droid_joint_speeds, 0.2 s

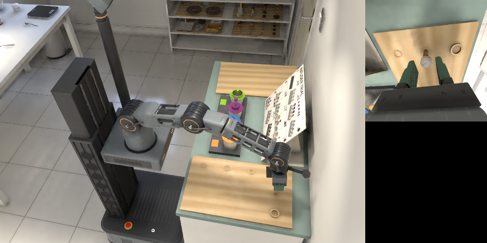R joints 11 65 45 1 65 -17, 696 -121 101, 11 0 -99, 9 -100 1, 42. Torso joints 480. Base. Camera 566 -885 1268, -21 65 -73, 97 23 -8

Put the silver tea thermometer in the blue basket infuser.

[-0.01, 0.10, 0.02, 0.00, -0.12, 0.00, 0.56, 0.000, 0.000, 0.000, 0.00]
